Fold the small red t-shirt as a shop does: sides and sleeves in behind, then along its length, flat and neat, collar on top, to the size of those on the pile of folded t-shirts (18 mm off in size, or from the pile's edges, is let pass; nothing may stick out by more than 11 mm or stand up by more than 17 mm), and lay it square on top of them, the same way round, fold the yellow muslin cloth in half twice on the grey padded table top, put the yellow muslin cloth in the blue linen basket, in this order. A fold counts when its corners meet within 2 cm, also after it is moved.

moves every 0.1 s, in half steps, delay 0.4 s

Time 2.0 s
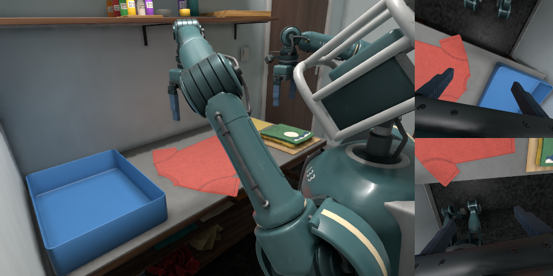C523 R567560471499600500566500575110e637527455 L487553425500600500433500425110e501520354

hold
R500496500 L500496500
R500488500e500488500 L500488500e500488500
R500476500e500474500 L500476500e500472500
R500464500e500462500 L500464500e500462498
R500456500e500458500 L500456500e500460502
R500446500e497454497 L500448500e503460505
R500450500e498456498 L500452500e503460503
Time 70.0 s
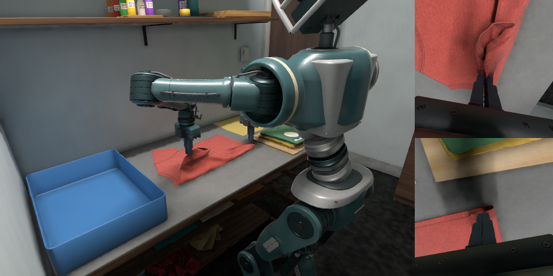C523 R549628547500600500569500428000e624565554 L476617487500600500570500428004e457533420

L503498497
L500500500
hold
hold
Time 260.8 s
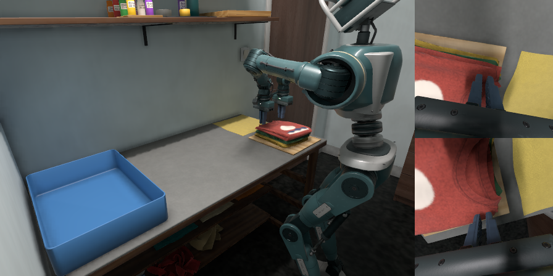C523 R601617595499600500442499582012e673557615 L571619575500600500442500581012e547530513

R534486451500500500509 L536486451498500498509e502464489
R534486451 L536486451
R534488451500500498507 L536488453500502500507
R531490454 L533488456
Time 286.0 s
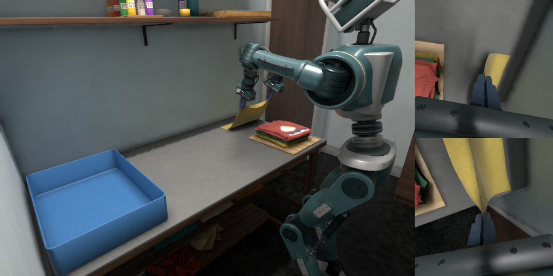C523 R589599633478593529442464573002e677550616 L542600594481593531440464572002e542523506

R500450500507500505500 L500448500506498509500e510460490
R498452500506500507500 L500452500506500507500e508468490
R498454500506500507500 L500454500506500507500
R500458500507500505500 L498456500506500507500
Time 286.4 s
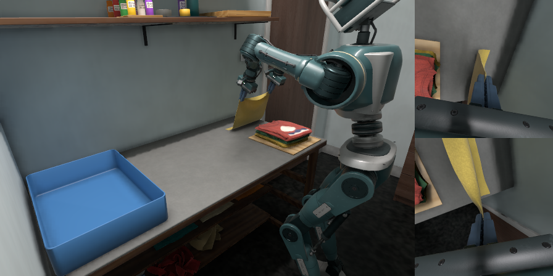C523 R589587632473590534444457570002e679547616 L542588594476590536443457570002e543515504

R500458500507500505500 L500460500503500505500
R498462500505500505500 L500464500503500505500
R498468502503500503500 L500468502505500505500
R500474500502500502500 L500474500503500503500
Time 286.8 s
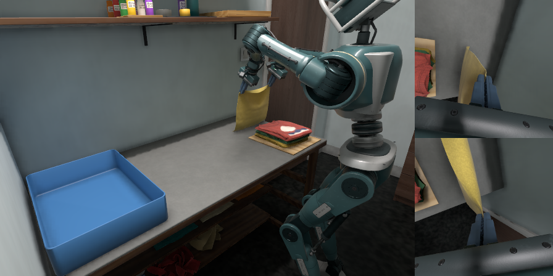C523 R589576632469587538445451568002e680544616 L542577593470587539445451567002e545507501

R500486500502500502500 L500486500
L500496500500500502500
R500500500
hold
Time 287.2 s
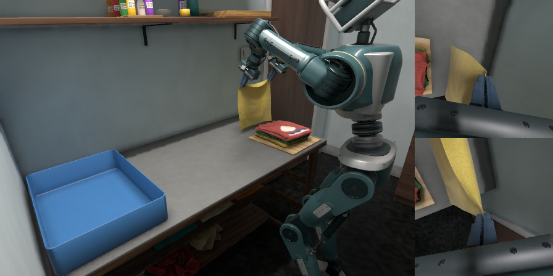C523 R589568633467585542447447566002e680542616 L542569594467584542447446566002e546503499

hold
hold
hold
B500502499
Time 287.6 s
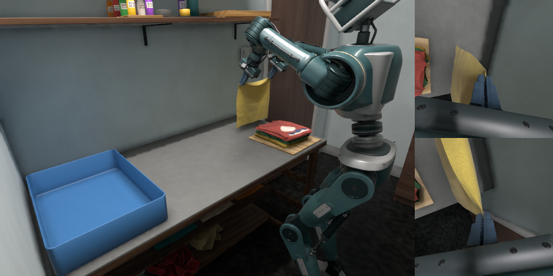C523 R589566633466584543447446565002e680541616 L542567594466584542448445566002e546502499

B501505499
B501509498
B501512497
B502514497
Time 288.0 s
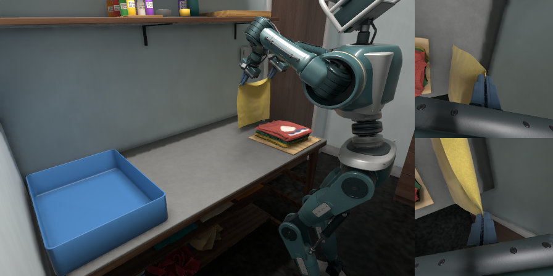C523 R589566632466584543447446565002e680541616 L542567593466584542448445566002e546502499

B502516496
L498500500 B502519495
B502522495
B503525494
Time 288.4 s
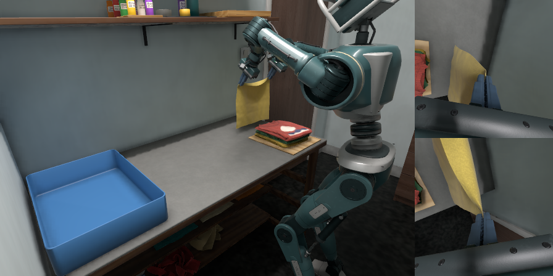C523 R587566630466584543448446566002e678541614 L540567592466584543448445566002e544502497

B504527493
B504529493
B504531493
B504533492
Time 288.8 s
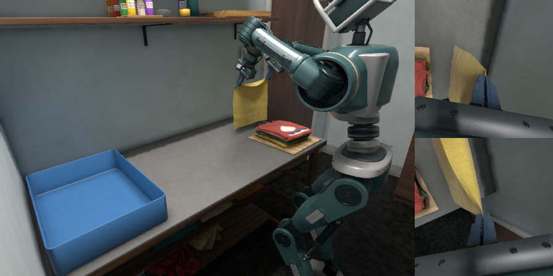C523 R583566626467584543449446566002e674541608 L536567588466584543449445567002e538502493

B504534492
B504535492
B504536491
B504538491
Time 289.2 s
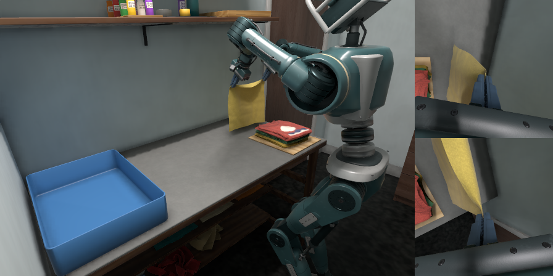C523 R577566618468584544450446568002e667541598 L528567581467584544451445568002e528502487

B505539491
B505539491
B505539490
B505539490
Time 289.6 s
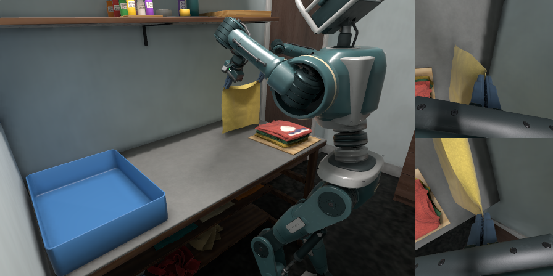C523 R568566610469584545452446569002e658541587 L519567574469584545452445569002e517502479

B505538491
B505539491
B504537491
B504536491
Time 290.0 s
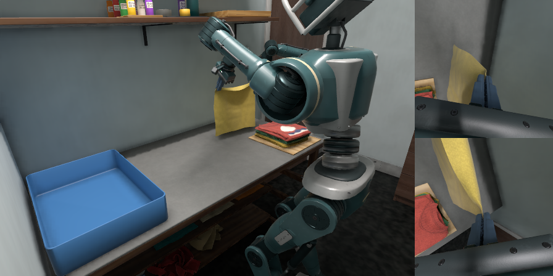C523 R559566600470584546454446570002e648541575 L508567566470584545454445570002e503502472

B504535491
B504534492
B504532493
B504531493
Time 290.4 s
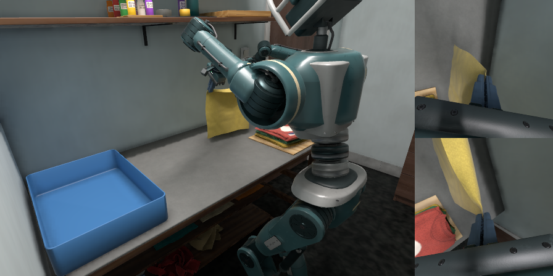C523 R549566591472584546456446571002e637541564 L498567559471584546456445571002e490502464

B504529493
B503526493
B503524494
B502522495
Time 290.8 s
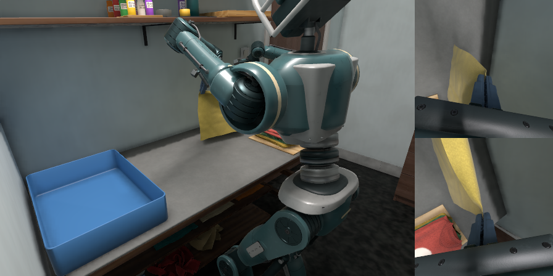C523 R541566584473584547458446572002e628541554 L488567552472584547458445573002e479502458

B502519495
B502516496
B502514497
B501511497
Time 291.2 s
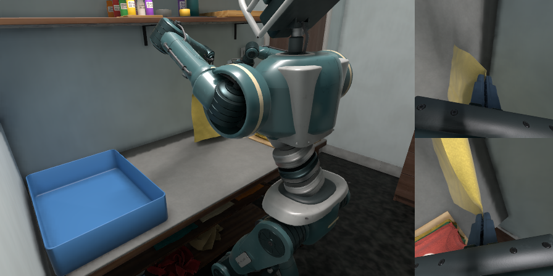C523 R534566578474584548459446573002e620541546 L481567547473584548460445573002e469502453

B501508498
B501505499
hold
hold
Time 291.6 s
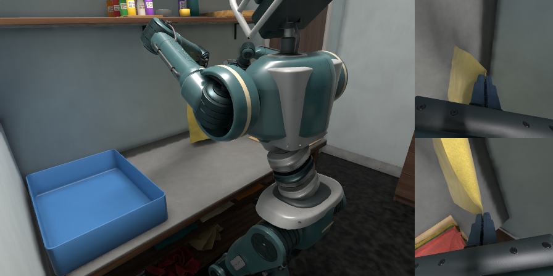C523 R529566574474584548460446574002e616541542 L476567544474584548461445574002e463502451

hold
hold
hold
hold
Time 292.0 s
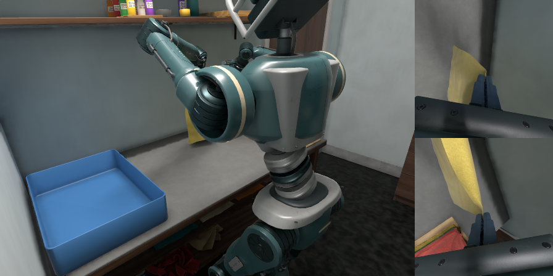C523 R528566573475584548460446574002e614541540 L474567543474584548461445574002e461502450

hold
hold
hold
hold
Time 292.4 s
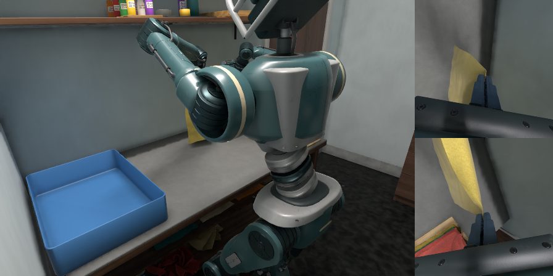C523 R528566573475584548460446574002e614541540 L474567543474584548461445574002e461502450

R499500488498500498500 L501500485498500498500
R498502474495498497500 L500502471495498497500
R496502466495498497500 L499502461495498497500
R495502462493498495500 L500502457493498495500
R497502458493496495500 L500502455493496495500
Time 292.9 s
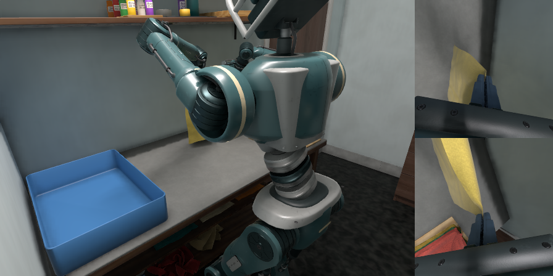C523 R528566573475584548460446574002e614541540 L475567543474584548461446574002e461502450

R496502456493496495500 L499502451492496494500
R497504451490496494500 L500502445490496494500
R494502448488496494500 L501504440490496494500
R494502446490496494500 L501504440490496494500
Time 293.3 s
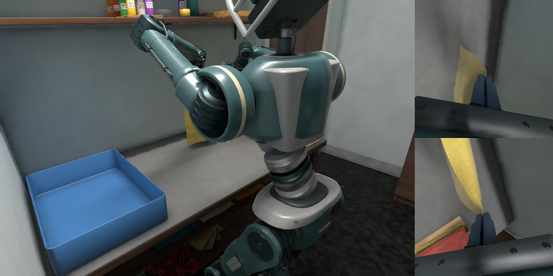C523 R527567565476587543457451576002e613541541 L475568534476587544458450576002e458500445

R495504444490496492500 L500504438488496494500
R495504444488496492500 L502504436488496492500
R495502442488496494500 L501504434488496492500
R494502440488496494500 L499502433488496492500
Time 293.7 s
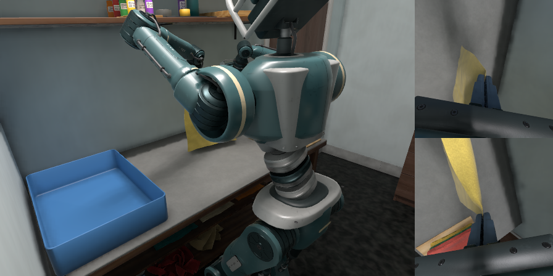C523 R526567554479591537453458577002e610541541 L474569522479590537453457577002e453497439

R494504440488496492500e475492506 L501504432488496492500
R495504442490496492500e476482503 L501504434488496494500e491496479
R495502442490496494500e478476503 L501504432490494494500e486492458
R497502441488496494500e478480501 L499504433490494492500e485498454
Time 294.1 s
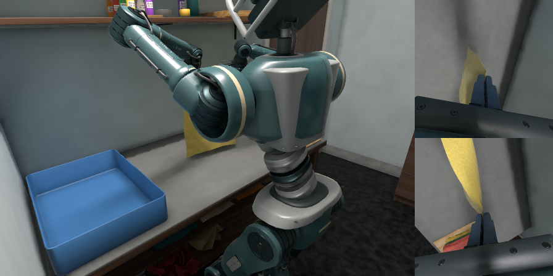C523 R525568541482594529448466579002e605541542 L475569508482594529449466579002e449495431

R495502442488496492500e476482501 L499504434488496492500e484502458
R493502444488496494500e475476499 L500504438488496492500e483502463
R496502448490496494500e473482500 L501502442490496494500
R497502451490496494500e473492500 L502502444490496494500
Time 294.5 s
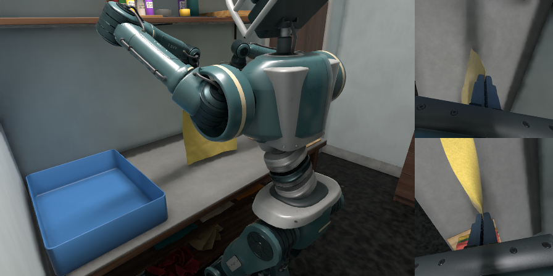C523 R525569528487597521444475579002e600537543 L475570493486597521444475579002e445494422

R496502454490496494500 L500504447490496494500
R496502456491496496500 L500502453492496494500
R497502460493498495500 L500502457493498495500
R498502466493498495500 L501502461493498497500
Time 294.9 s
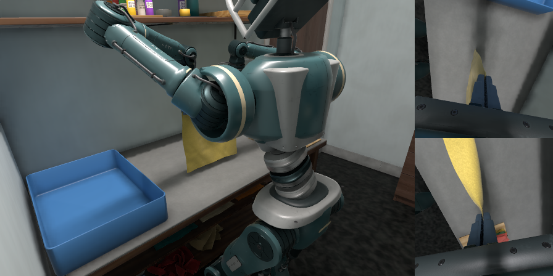C523 R524569516491599514441484579002e595533543 L475571479491599514441484579002e441494413

R498502472493496497500 L501502467493498497500
R500506482496498499500 L500506482
R501510494 L501510494
R502512500 L502510498
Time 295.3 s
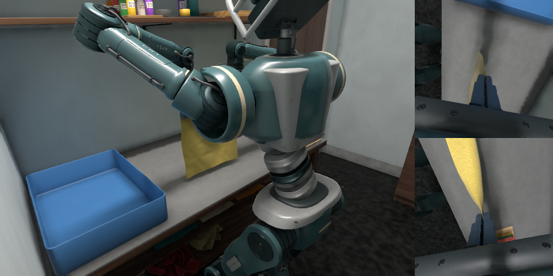C523 R523570507495600508439490578002e589532543 L475571469494600508439490578002e438495405

R500512500 L500512500
R495518505 L495518505
R491524512 L491522512
R488526517 L488524517
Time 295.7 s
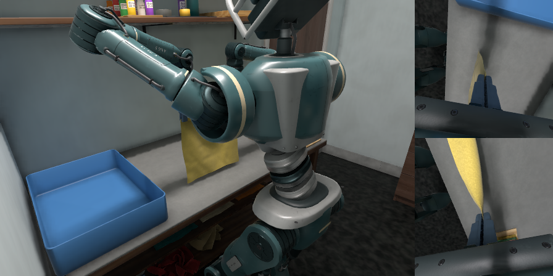C523 R523572504495600505438493578002e586533543 L475573465495600505438493578002e437496403

R488524517 L488524517
R486524520502500500500 L486524520
R483524522 L481524523
R481524525 L479524525
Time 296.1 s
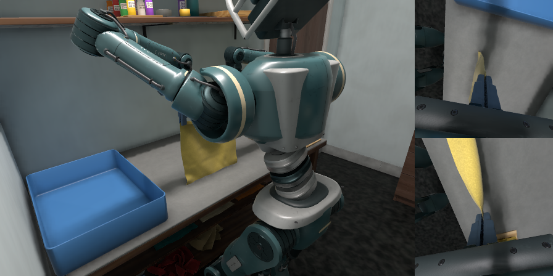C523 R522576506495600505438493578002e587535543 L474577467495600505438493578002e437498405

R481524525 L479524525
R481524525 L481522525e498508519
R481524525 L481522525e501506520
R480526527 L479524525
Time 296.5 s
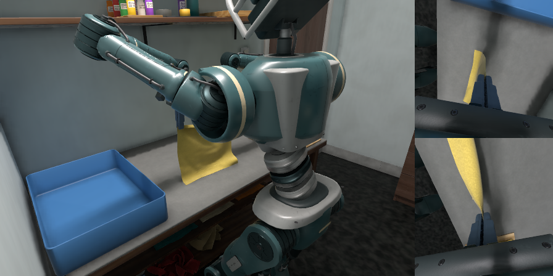C523 R518581510496600506438493578002e586538543 L470582472495600505438493578002e436500409

R478528530 L478528528
R478528530 L476530530
R478528530 L476530530
R478530530 L478528528
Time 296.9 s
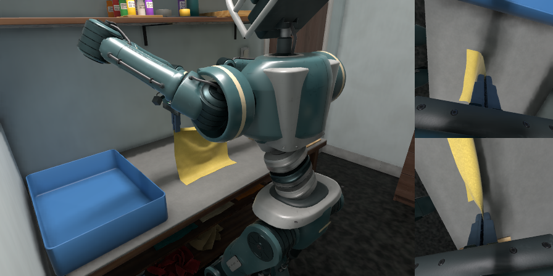C523 R514586516496600506438493578002e585541543 L466587477495600505438493578002e435503413

R478528528 L478528528
R480526527 L478526528
R481526525 L479524525
R481524525 L481524525
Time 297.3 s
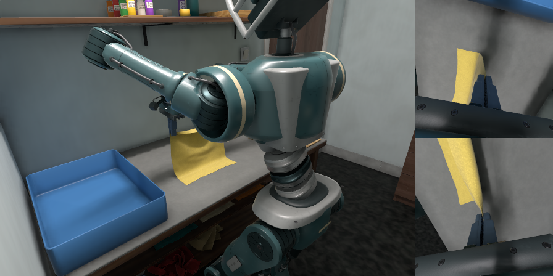C523 R509593522496600505438493578002e583544543 L460594484495600505438493578002e435507418

R481524525 L481524523
R481524525 L481524523
R481524523 L481524525
R484522520 L483522522
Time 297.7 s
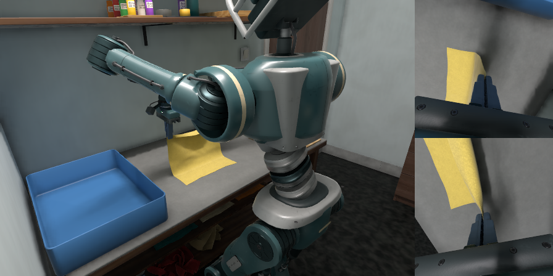C523 R504598528495600505438493578002e580547542 L456600490495600505438493578002e434512423

R488520517 L486518518
R487518515 L487518515
R488518517 L487518515
R488520517 L487520515
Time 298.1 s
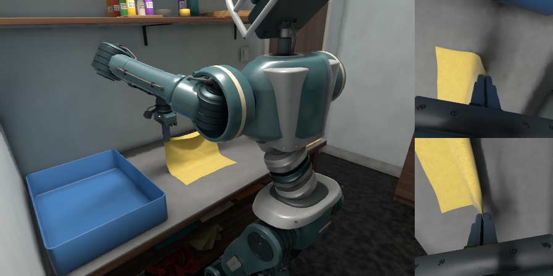C523 R499604533495600505438493578002e577549542 L451605495495600505438493578002e435516427

R489518515 L487518515
R494510510502498500500 L492510510
hold
R500500500
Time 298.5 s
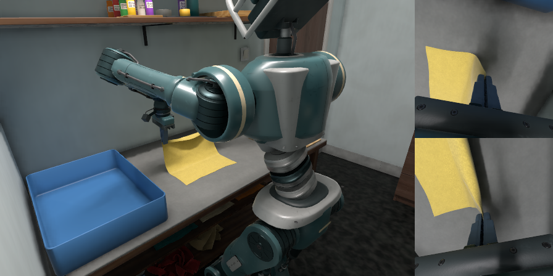C523 R497608537495600505438493578002e575551541 L448609499495600505438493578002e435520430

hold
hold
hold
hold
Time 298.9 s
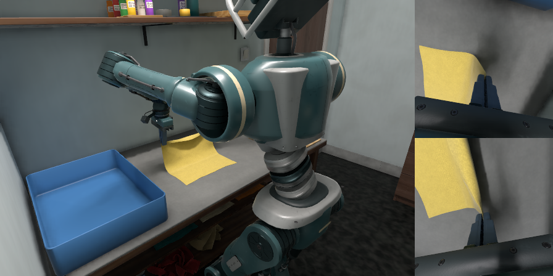C523 R495610539495600506437492578002e573552540 L447611500495600506438493578002e435522432

R508500492 L508502490500498498500
R516500482498502498500 L516502482
R522502479 L522502479
R522502479 L522502479
R520502479 L520502479
R520502479 L519502477e501488494
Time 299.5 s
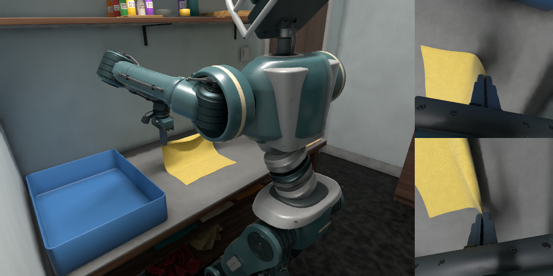C523 R496610538495600506438493578002e574553541 L448611499496600505437493578002e435522432

R521506475 L521506475e501488494
R522508472 L524510472
R522510470 L524512470e491508488
R524512470 L524510472500500498500e486518483
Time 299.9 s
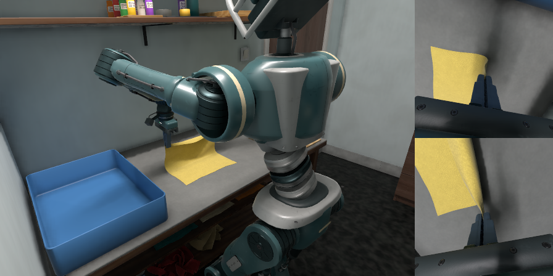C523 R501610533496600505438493578002e578553541 L453612494496600506437493578002e435520430

R524512470 L524510472e491514488
R522510470 L524512472e491516488
R522514472 L522514472e486526483
R519518475 L519518475e486532485
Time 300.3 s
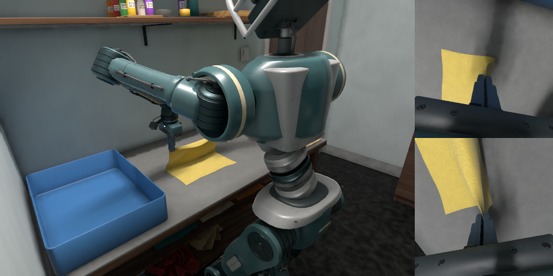C523 R506612527496600505438493578002e581554542 L458614488496600505437493578002e434519428

R519520475 L517520478e489530488
R519518477 L519520477e492530492
R519518477 L521518477e485558479
R519520477e506504499 L519520477e479598462
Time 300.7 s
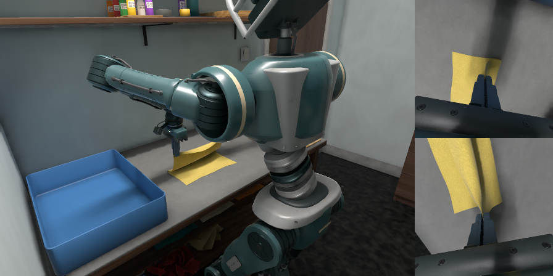C523 R511615521496600505438493578002e585556542 L463617482496600505437493578002e431523424

R515520478498500498500e508510498 L512520481e485594462
R512518481 L511520483e496574472
R515520484 L512518483e501560479
R515520484 L512518483e501550479
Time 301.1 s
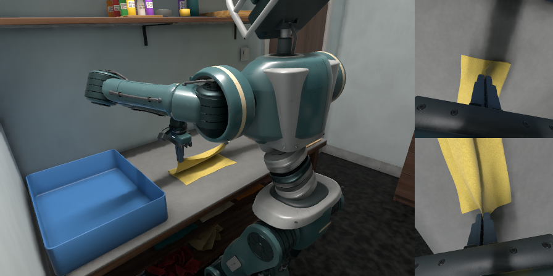C523 R515620516496600505438493578002e587558541 L468621477496600505437494578002e428532421

R512520483500500498500 L512520483498498498500e504548483
R512518483498500498500 L513520485e505542487
R513518485498498498500 L511520487e506534488
R511518487 L511518487500500498500e506528488
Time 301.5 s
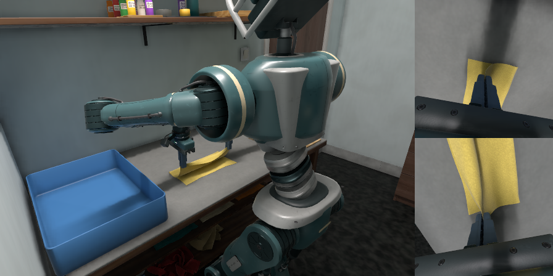C523 R518624511496600504438494578002e588561541 L470625473496600505438494578002e427550414

R509518488498500498500 L511518487498500498500e504524491
R509518488 L509516488498500498500e505520493
L507508494e503512495
R502502498 L502504498
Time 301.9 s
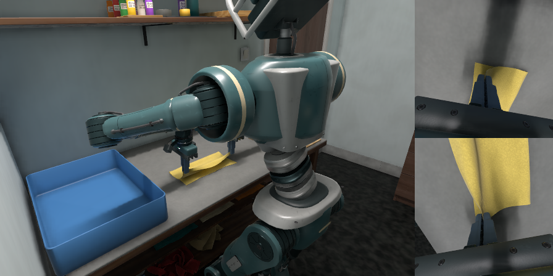C523 R521628508497600503438496578002e589563540 L473630470497600504437495577002e428559411

hold
R500500500500500498500
hold
hold
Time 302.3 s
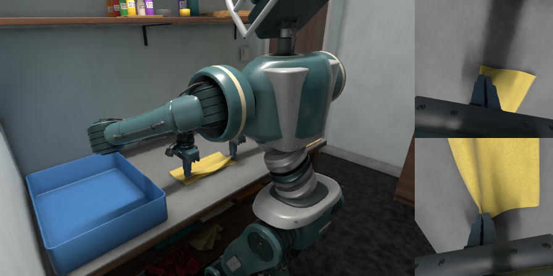C523 R523631506498600502438497578002e590565539 L475632468498600503437497577002e429563409

hold
hold
hold
hold
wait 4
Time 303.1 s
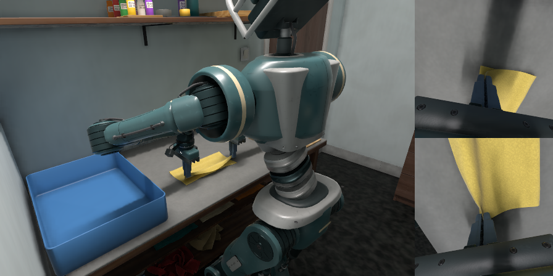C523 R523631506498600502438497578002e590565539 L475632468498600503437497578002e429564409

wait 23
R500506502 L498504502
R499512504 L498510502498500498500
R497516505 L497514503
R497516505498500498500 L495516505498502498500
R497518505 L495516505
R497518505498500498500 L495516505498500498500
R497514505 L497514505
R497512505500500498510 L498512502500500498510
